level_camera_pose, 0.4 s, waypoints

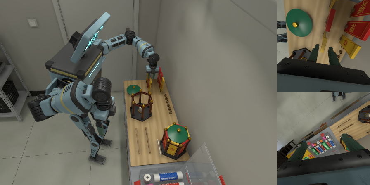R -116 680 466, 0 100 0, 25 0 97, 110. L 161 1061 1227, -2 100 -1, 99 2 12, 30. Base. Camera 1273, 3 72 70, 100 -4 0
R471670367500600500525500597110 L540765557498600499599502512030 B500500500

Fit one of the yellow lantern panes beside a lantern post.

L540773557498600500599502512030
